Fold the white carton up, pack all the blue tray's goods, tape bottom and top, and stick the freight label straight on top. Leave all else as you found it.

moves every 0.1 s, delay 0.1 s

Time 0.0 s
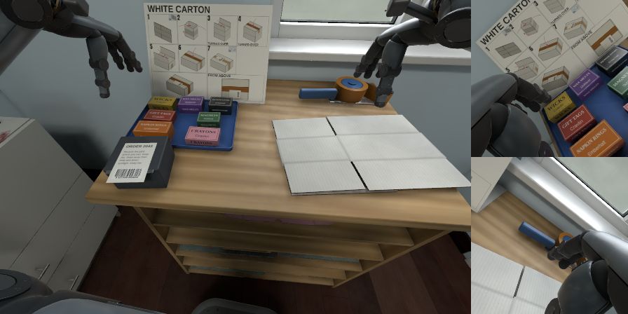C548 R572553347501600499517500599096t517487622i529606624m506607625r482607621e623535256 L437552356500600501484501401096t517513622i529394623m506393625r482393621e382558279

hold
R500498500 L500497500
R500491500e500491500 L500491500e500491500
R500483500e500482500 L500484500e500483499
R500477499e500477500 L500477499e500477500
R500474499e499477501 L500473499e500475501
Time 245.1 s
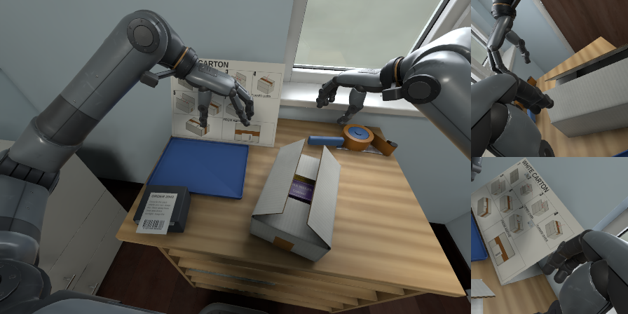C548 R563576357491598515452483586050t517514623i527580625m506580624r484581621e621572259 L494575348514599499401514501092t517509623i528402626m506398624r482397621e404574301

R501499499
hold
R499499501 L499499501
R499493500e500493500 L499493500e500493500
R500484499e500484499 L500484499e500484500
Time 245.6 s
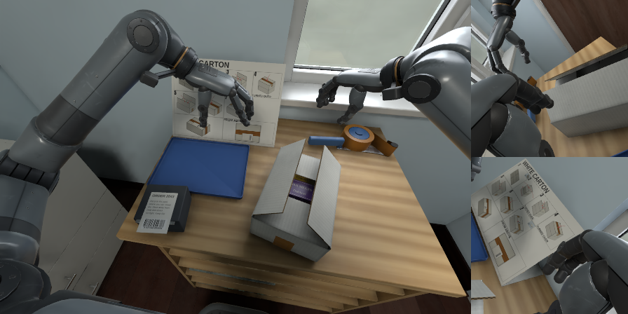C548 R563576357491598515452483586050t517514623i527580625m506580624r484581621e621571259 L494574348514599499401514501092t517509623i528402626m506398624r482397621e404573302

R501477499e500478500 L501477499e500478500
R500474499e500477501 L500474499e501477501
R500474500e500477501 L500474500e501477501
R500476500e500477501 L500476501e500477501
R500481500e500480500 L500481500e500479500
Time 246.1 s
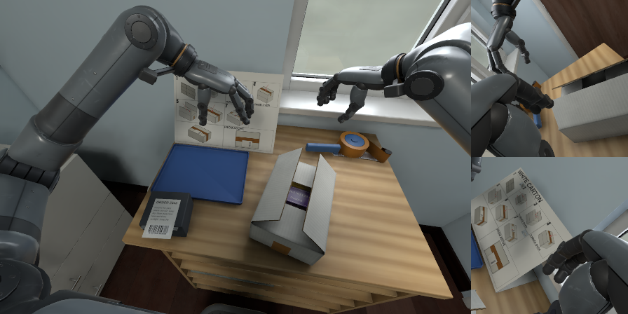C548 R563575357491598515452482586050t517514623i527580625m506580624r484581621e621570260 L494573348514599499401514501092t517509623i528402626m506398624r482397621e404572303

R500488500e500484498 L500487500e499484498
hold
hold
L500501500
hold
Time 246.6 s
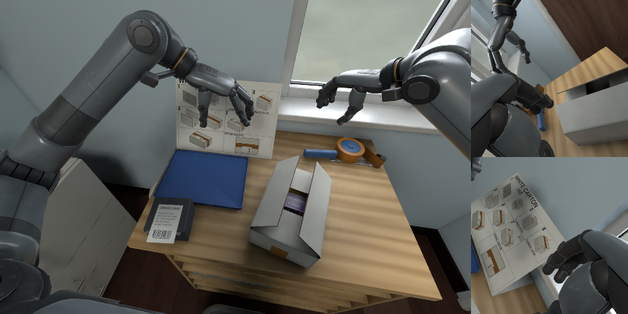C548 R563576357491598515452482586050t517514623i527580625m506580624r484581621e621572260 L494574348514599500401514501092t517509623i528402626m506398624r482397621e404574302

hold
R506501503499503500500t500502500i500499500r500498500
R515505508498507500500t500506500i500497500m500499500
R527511515496512499500t500502500i500498500m500498500
R538516522495517499500t500503500m500499500r500499500
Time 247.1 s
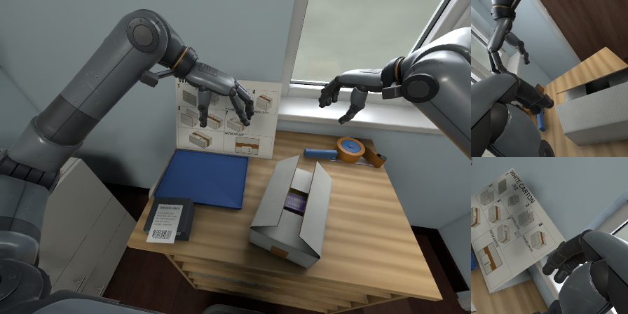C548 R568578360493599514459485590046t517517624i526578625m506580624r485579621e621571260 L494574348514599500401514501092t517509623i528402626m506398624r482397621e404574302

R545518526494520499500t500498500m500499500
R547520527494522498500
R545521526494521498500
R539524525495518498500
R528529522496514499500
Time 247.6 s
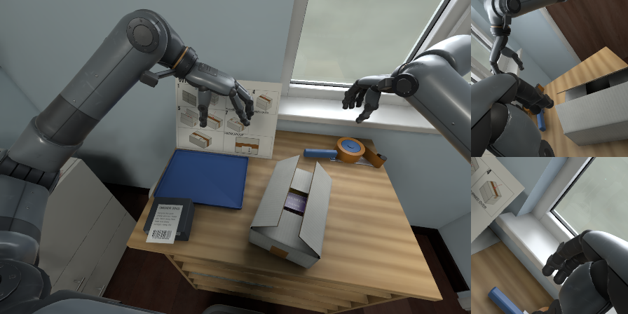C548 R592589373498600503494497600046t517516623i526578625m506578624r485578621e617571266 L494574348514599500401514501092t517509623i528402626m506398624r482397621e404574302

R516535518498510499500
R505540515499506499500
R497544512
R493546511
R492545510
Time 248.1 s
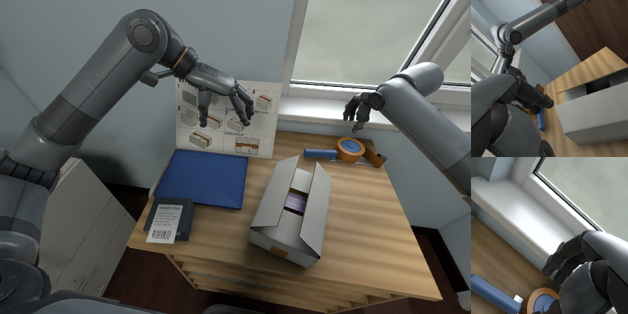C548 R597610382500600499507501600046t517516623i526578625m506578624r485578621e612578270 L494574348514599500401514501092t517509623i528402626m506398624r482397621e404574302

R492543510
R493540509
R496528506
R497517504
R498508502
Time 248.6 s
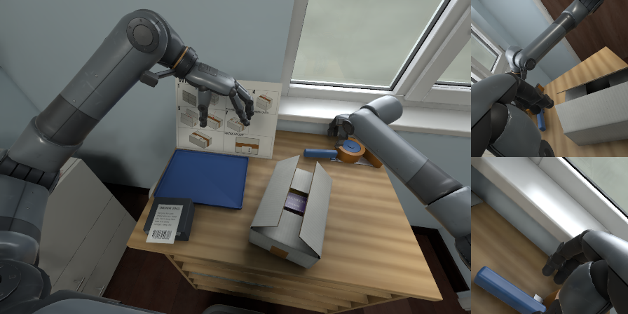C548 R593629386500600500506500600046t517516623i526578625m506578624r485578621e606585273 L494574348514599499401514501092t517509623i528402626m506398624r482397621e404574302

hold
hold
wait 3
R501499500
hold
hold
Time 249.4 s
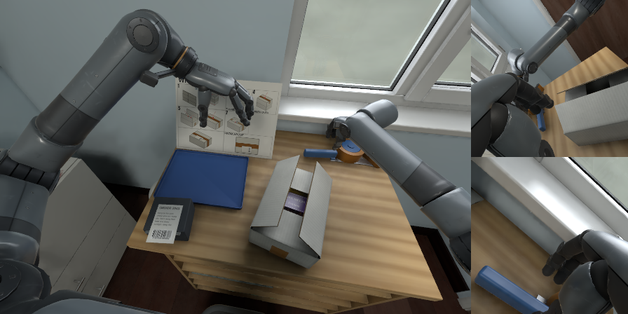C548 R593631387500600500506500600046t517516623i526578625m506578624r485578621e606585273 L494574348514599499401514501092t517509623i528402626m506398624r482397621e404574302

hold
R500504500
R500510501e499500501
R499520503
R499526505
R499530505
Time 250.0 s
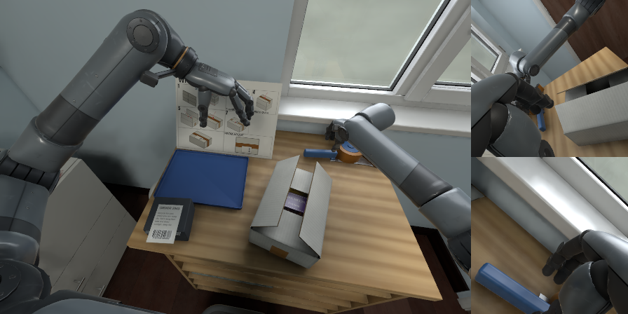C548 R593637388500600500506500600046t517516623i526578625m506578624r485578621e603587274 L494574348514599500401514501092t517509623i528402626m506398624r482397621e404574302

R500527505
R500522504
R499517503
R500511502
R500507501
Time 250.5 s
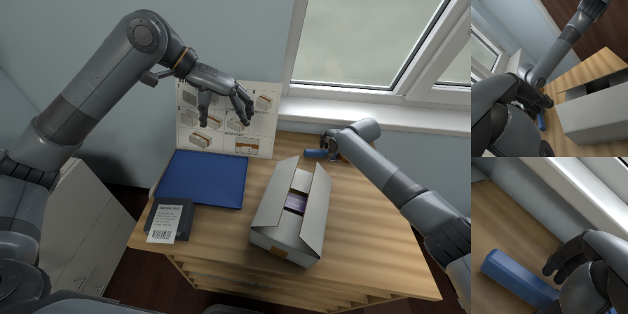C548 R593649390500600500506500600046t517516623i526578625m506578624r485578621e598590277 L494574348514599500401514501092t517509623i528402626m506398624r482397621e404574302

R500503501
hold
R500499500
Rt500503500i500498500m500497500r500497500
Rt500505500i500495500m500495500r500495500
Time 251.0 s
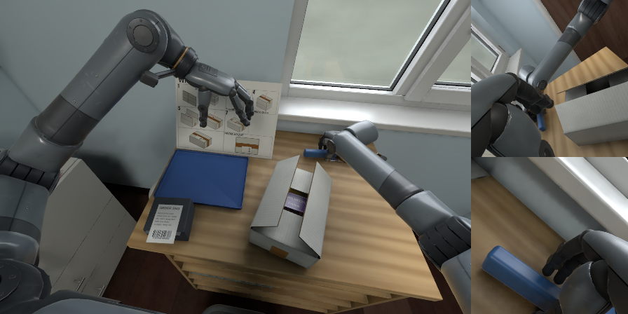C548 R593651390500600500506500600045t517516623i526577625m506578624r485578621e598590277 L494574348514599500401514501092t517509623i528402626m506398624r482397621e404574302

Rm500495500r500495500
Rt500504500i500495500m500495500r500495500
Rt500504500i500496500m500495500r500495500
Ri500496500m500495500r500495500
Rt500504500i500496500m500495500r500495500
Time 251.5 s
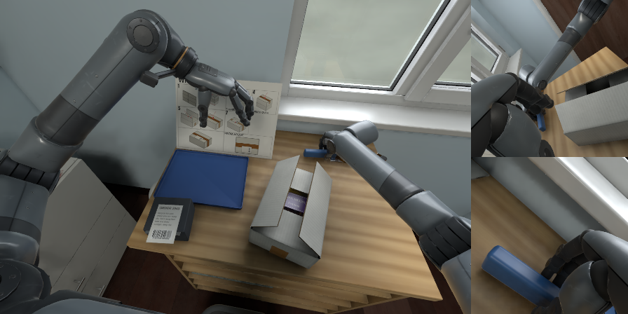C548 R593651390500600500506500600031t517522624i526570625m506569624r485570621e598590277 L494574348514599499401514501092t517509623i528402626m506398624r482397621e404574302

Rt500504500i500496500m500495500r500495500
Rt500504500i500496500m500495500r500495500
Rt500504500i500496500m500495500r500495500
Rt500504500i500495500m500495500r500495500
Rt500504500i500495500m500501500r500497500
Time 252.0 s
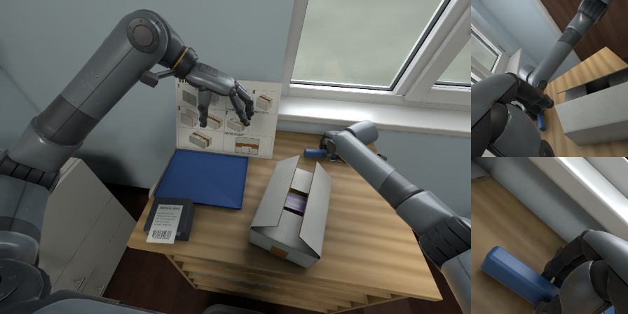C548 R593650390500600500506500600020t517527624i525563625m506563625r486563621e598590277 L494574348514599499401514501092t517509623i528402626m506398624r482397621e404574302

Rt500499500i500495500r500500499
Rt500507498i500497499m500497499r500498499
Rt502520494i499491497m500492498r500496499
Rt504532487i499485493m500489496r500496499
Rt504535486i499482493m500489496r500495498
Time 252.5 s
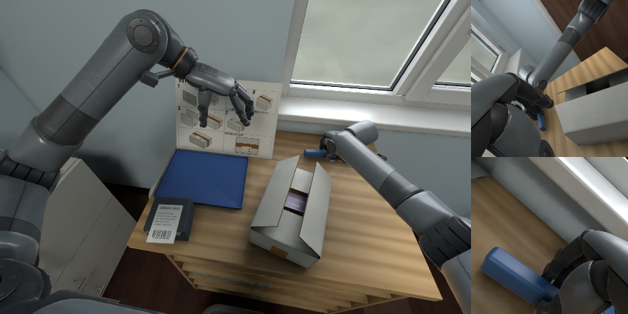C548 R593651390500600500506500600016t516529623i525561624m506562625r486562621e598590277 L494574348514599499401514501092t517509623i528402626m506398624r482397621e404574302

hold
hold
hold
Rm500489495
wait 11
R501496497500500502500
R502490494501500506500
R503480489501500510500
R505472484501500514500
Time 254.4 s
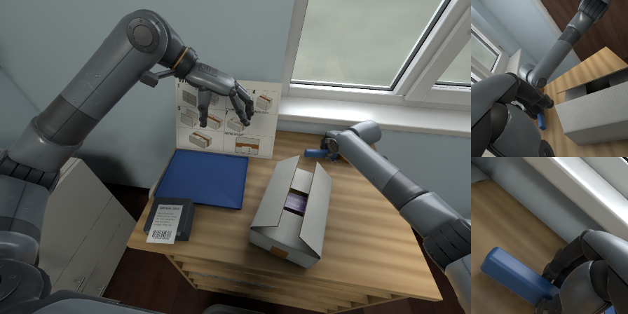C548 R593647387492600500506500600016t516529623i525561625m506562625r486563621e602590273 L494575348514599499401514501092t517509623i528402626m506398624r482397621e404574302

R506467483501500517500
R507466483501500518500
R508467484502500518500
R509469485502500518500t506533486m500488495e516492484
R509470486501500518500
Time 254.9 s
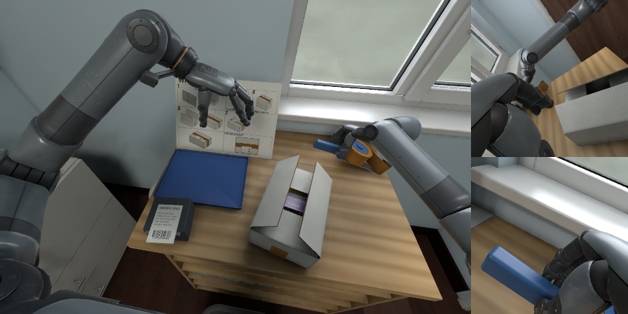C548 R596632380463593502506500600016t516530623i525562625m506562625r486563621e612586263 L494574348514599499401514501092t517509623i528402626m506398624r482397621e404574302

R510471487501500518500
R511473487501499519500
R513476487501500519500i498481492r500496499
R514478488501500518500
R514479488502500518500
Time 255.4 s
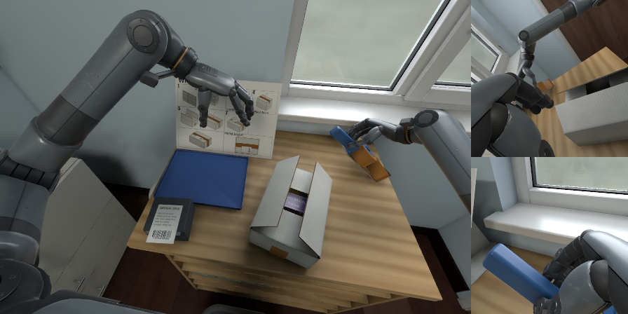C548 R601618373434575504506500600016t518530623i525562625m506562625r486562621e615585258 L494575348514599499401514501092t517509623i528402626m506398624r482397621e404574302

R514482488502500518500
R515484488501500518500
R515486489501499518500
R515489489502499517500
R515489489501500517500
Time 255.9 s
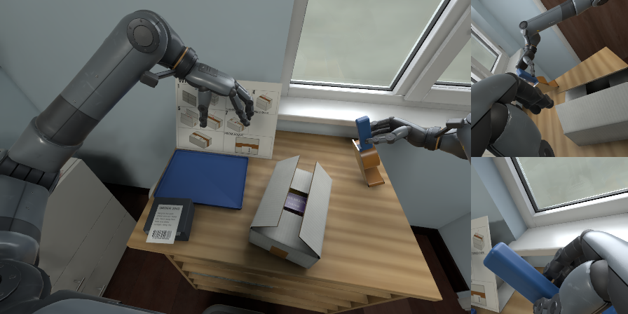C548 R608608367412548505505500600016t518530623i525562625m506562625r486562621e614587258 L494575348514599499401514501092t517509623i528402626m506398624r482397621e404574302

R516488488501500518500
R515483488501500518500
R514478489501500517500
R514473490501500517500
R512472491502499516500
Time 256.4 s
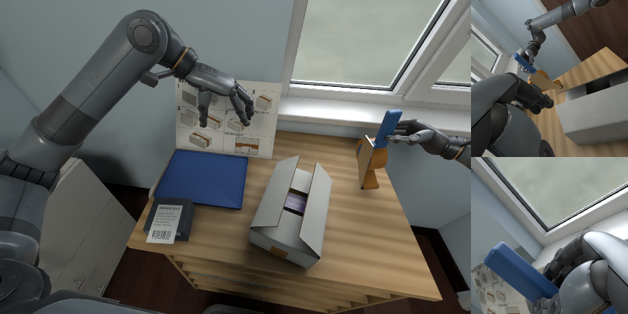C548 R616599361401516506506500600016t518530623i525562625m506562625r486561621e614587258 L494575348514599499401514501092t517509623i528402626m506398624r482397621e404574302

R508477493502499511500t503533486m500488494
R505485495501500507500
hold
R500497499500500501500
hold
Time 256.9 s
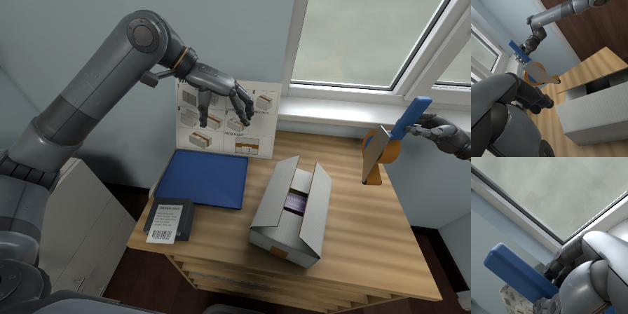C548 R619590358400500506506500600016t518530623i525562625m506561625r486561621e614586258 L494575348514599499401514501092t517509623i528402626m506398624r482397621e404574302

hold
hold
hold
R499499499
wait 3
R499496499e503495499 L499497499
R499489499e502488499 L499491499e500491500
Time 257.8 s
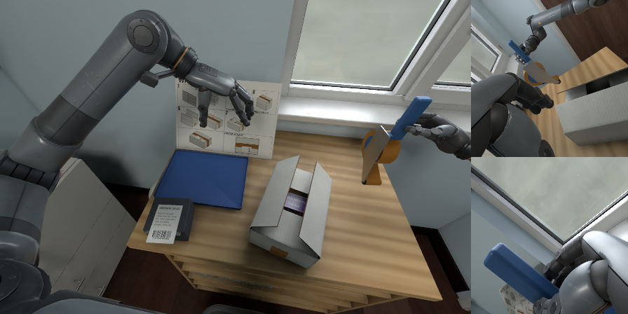C548 R619590358400500506506500600016t518530623i525562625m506561625r486561621e615586258 L494575348514599499401514501092t517509623i528402626m506398624r482397621e404574302

R500481499e501481500 L500482499e500483500
R500476498e500478500 L500477499e500478501
R499475498e500478500 L499477499e500477500
R499479499e500479501 L499480499e499480499
R499487500t502532486m500488494r500498500e500486501 L499487499e499487499
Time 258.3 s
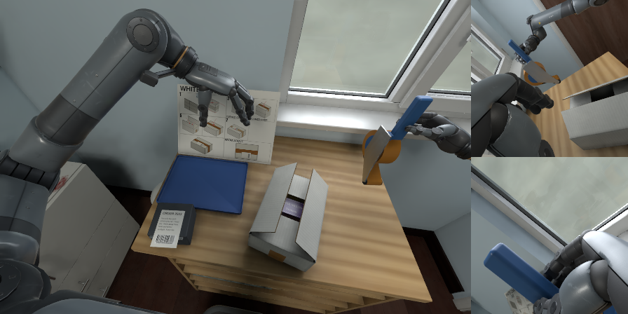C548 R619590358400500506506500600016t518530623i525562625m506561625r486561621e615586258 L494574348514599499401514501092t517509623i528402626m506398624r482397621e404574302

hold
L500500500
hold
Rr500496499
hold
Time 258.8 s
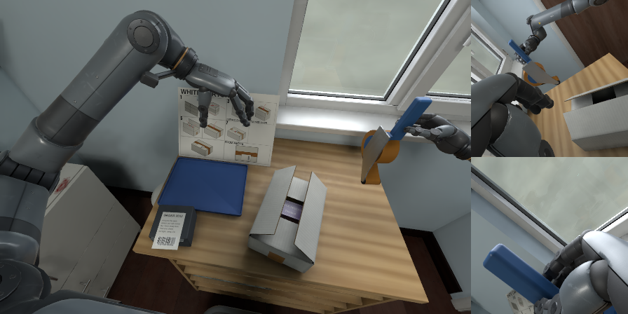C548 R619590358400500506506500600016t517530623i525562625m506562625r486562621e615586257 L494575348514599499401514501092t517509623i528402626m506398624r482397621e404574302

B497500496
B486500483
B472501464
R501496493 L500497494 B460502442
B453504429
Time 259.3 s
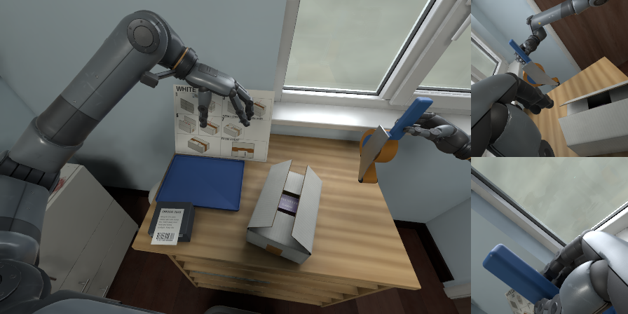C548 R619591357400500506506501600016t516530623i525562624m506562625r486562621e616586255 L495576347514599498401514501092t517509623i528402626m506398624r482397621e405574299

R504496489 L503496489 B453504431
B460504442
R496498503 B474503463
L494504510 B489502485
R494502512 L494504511
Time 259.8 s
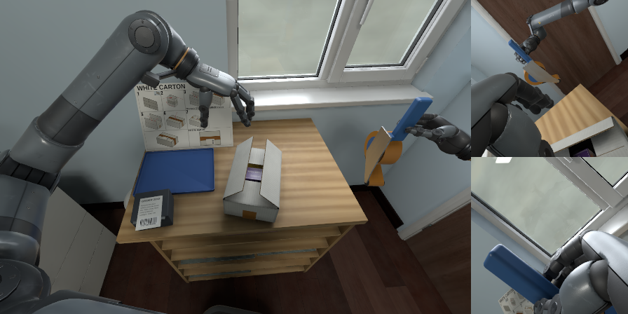C548 R619589358400500506506500600016t517529623i525562624m506561624r486561621e615586258 L495574348514599500401514501092t517509623i528402626m506398624r482397621e404574303

R496502508
hold
hold
hold
hold
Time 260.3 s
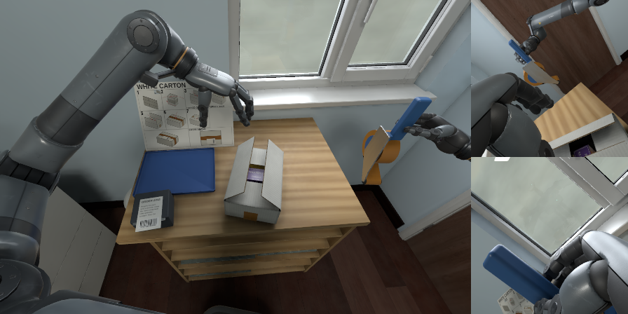C548 R619590358400500506506500600016t517529623i525562624m506561624r486561621e615586258 L494574348514599500401514501092t517509623i528402626m506398624r482397621e404574303

hold
hold
hold
R494499503501500500500 L504506496500501501500t500495500i500498499m500504500r500504500 B500500500
R485501509503501500500 L509516493501502502500t500494500i500500499m500505500r500505500
